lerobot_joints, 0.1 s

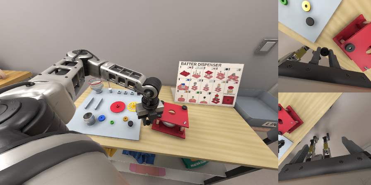R joints 117 48 -93 115 -66 98 -112, 365 -172 329, 0 0 -100, 0 -100 0, 110. L joints 88 54 -102 127 -99 80 128, 339 185 123, 0 0 -100, 81 -59 0, 27. Torso joints 460. Base. Head 39 39. Camera 107 54 524, 60 49 -63, 63 -78 0
{"right_j1.pos": 117.1, "right_j2.pos": 47.8, "right_j3.pos": -93.0, "right_j4.pos": 114.6, "right_j5.pos": -66.2, "right_j6.pos": 97.8, "right_j7.pos": -112.0, "right_grip.pos": 100, "left_j1.pos": 88.4, "left_j2.pos": 53.9, "left_j3.pos": -101.7, "left_j4.pos": 126.7, "left_j5.pos": -98.6, "left_j6.pos": 80.2, "left_j7.pos": 127.7, "left_grip.pos": 24, "t1.pos": 460.0, "forward.pos": 0.0, "left.pos": 0.0, "turn_left.pos": 0.0, "pan.pos": 38.8, "tilt.pos": 39.0}

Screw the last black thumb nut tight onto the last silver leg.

{"right_j1.pos": 117.3, "right_j2.pos": 47.7, "right_j3.pos": -92.9, "right_j4.pos": 114.4, "right_j5.pos": -66.0, "right_j6.pos": 97.9, "right_j7.pos": -112.1, "right_grip.pos": 100, "left_j1.pos": 89.0, "left_j2.pos": 43.6, "left_j3.pos": -98.9, "left_j4.pos": 118.0, "left_j5.pos": -95.1, "left_j6.pos": 81.9, "left_j7.pos": 138.3, "left_grip.pos": 14, "t1.pos": 458.9, "forward.pos": 0.0, "left.pos": 0.0, "turn_left.pos": 0.0, "pan.pos": 38.8, "tilt.pos": 39.1}
